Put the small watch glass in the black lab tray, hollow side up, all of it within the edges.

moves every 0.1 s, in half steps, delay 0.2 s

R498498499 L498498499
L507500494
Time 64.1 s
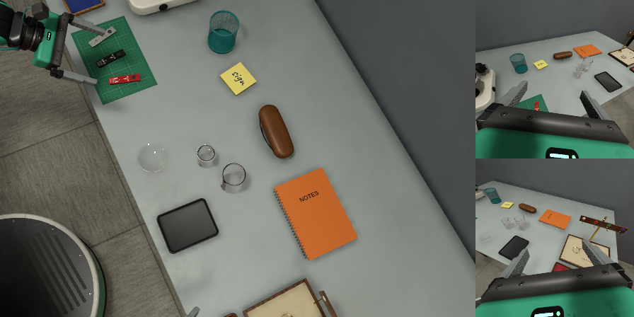C570 R524738241559553561578481441110e464785161 L456742386587549497491511401110e346782404

L519502486499502502500
L533506478499504504500
L545510470500504506496
R498498501 L557514460498504509500
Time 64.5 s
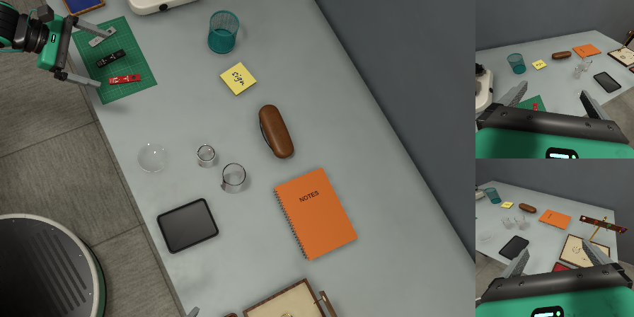C570 R524738241559553561578481441110e464785161 L459743384586551496489511401110e349782404

L567518453499504511492
L575522449499506511500
L576526446499506511492
L574528447499506511500e580502468
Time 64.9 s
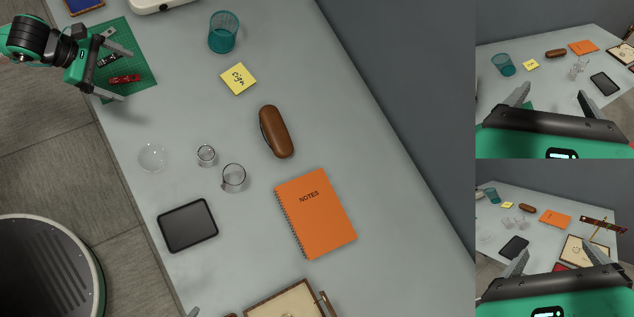C570 R524738241559553561578481441110e465785161 L473747375582557493485509402098e365782402

L573532449499506511492e575502463
L573536449497506511500e568500463
L571540452497506509494e562500463
L568544455498506509500e556500463
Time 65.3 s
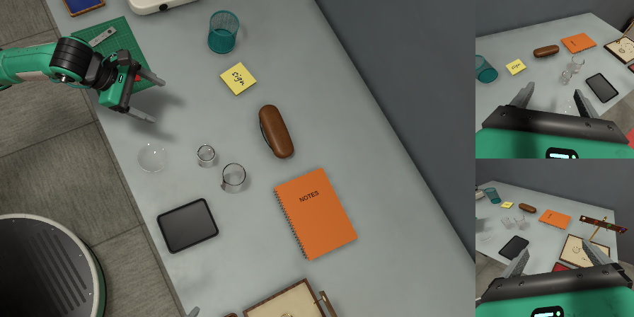C570 R524738241559553561578481441110e464785161 L491754364576564488480506402082e383781396

L563546459498506509500
L554546463498506509500
L546546472498504509500
L537544479498504507500
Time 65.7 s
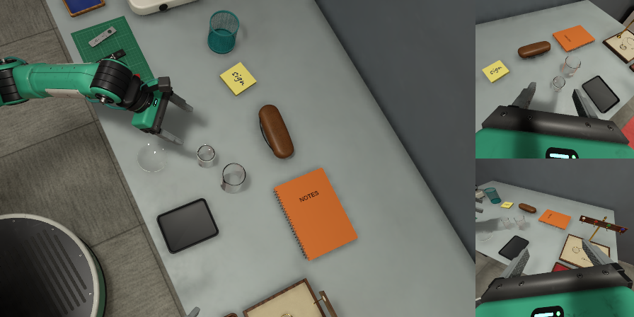C570 R524738241559553561578481441110e464785161 L507766353569570483474503403076e398781386

L530538483499504504500
L521534487499502504500
L516528491
L511522495
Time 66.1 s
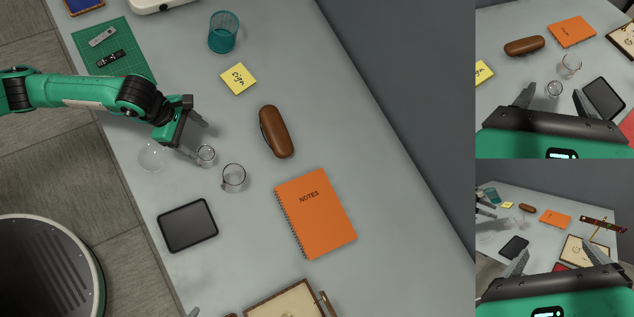C570 R524738241559553561578481441110e464785161 L515774349566573481472500404076e402781383

L506516498
L502508499
hold
hold
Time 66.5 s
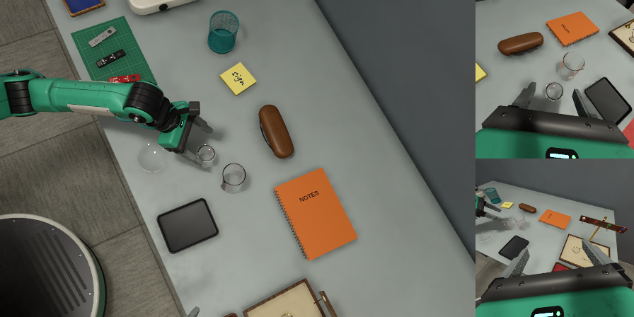C570 R524738241559553561579481441110e464785161 L517779348565573481471500404076e403782381

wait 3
L496496501
L494496502
hold
hold
L499500498500500500497
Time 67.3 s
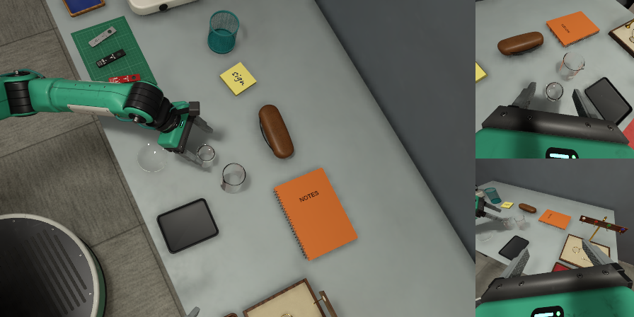C570 R524738241559553561579481441110e464785161 L517779348565573481472500404076e402782381

L507508494500500500497
L512518492500500500497
L510524493
L507524496499500498497e500514485
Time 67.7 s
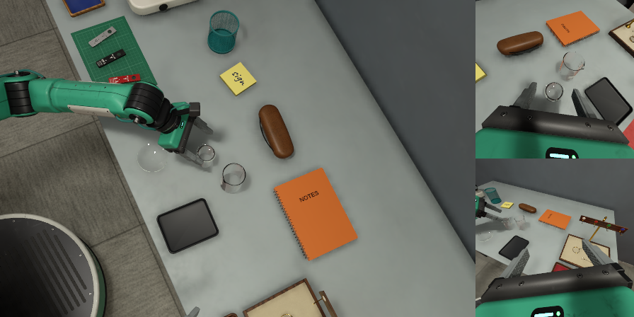C570 R524738241559553561579481441110e464785161 L518780347565573481472500404073e403782380

L502520499
L500514500500500500496
hold
L498500499
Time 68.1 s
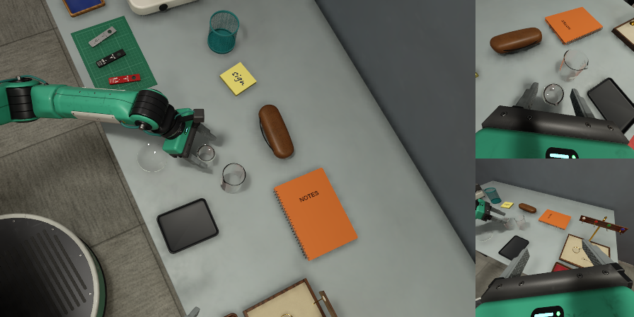C570 R524738241559553561579481441110e465785161 L520786346565573480472500404063e403785378

L496498499500500500497
hold
L498498501499500498497
hold
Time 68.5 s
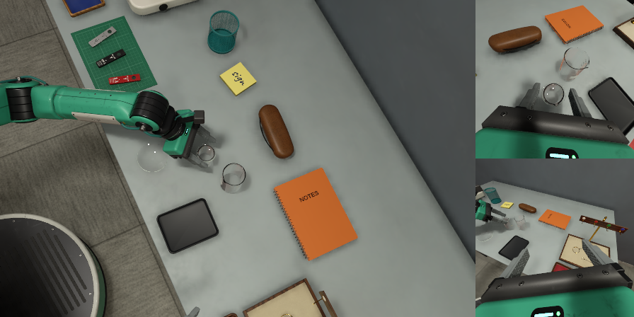C570 R524738241559553561579481441110e465785161 L520787346565573481472500404060e403785378

L498498501500500500497
hold
L498498501500500500497
hold
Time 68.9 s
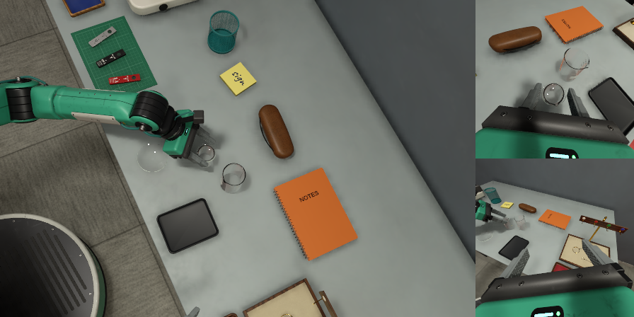C570 R524738241559553561579481441110e465785161 L520787346565573480472500404054e403785378

L498496501500500500497
hold
L496498501500500500497
hold
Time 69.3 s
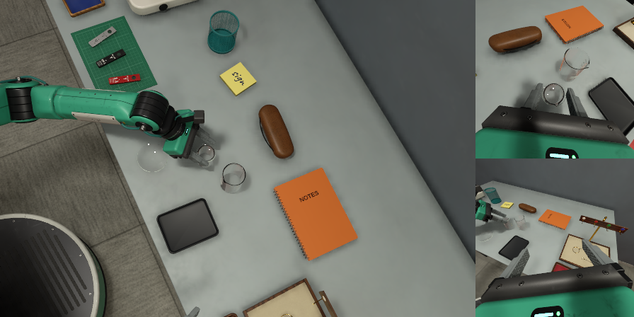C570 R524738241559553561579481441110e464785161 L520787346565573481472500404049e403785378

L498498501500500500497
L498498501499500498497
L498498499499500498497
L498498501500500500497
L498498501500500500497
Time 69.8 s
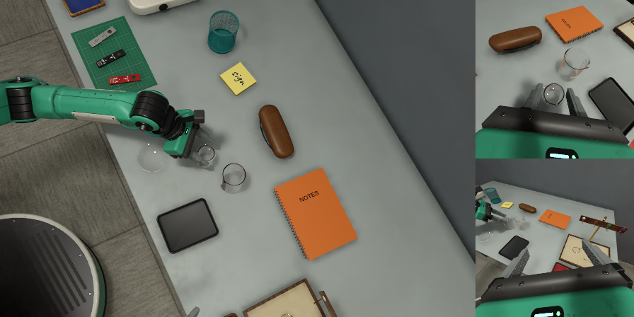C570 R524738241559553561579481441110e464785161 L520787346565573480472500404049e402785378

L498496501500500500497
L496484499500500500497
L495470497500500500497
L495454491500500500497
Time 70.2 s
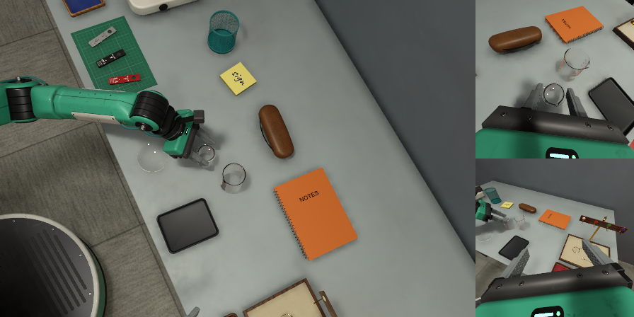C570 R524738241559553561579481441110e465785161 L520787346565573480472500404049e403785378

L494444481500498500497
L487446456500496500500
L480452431500494500500
L477472415501492502500e528504460
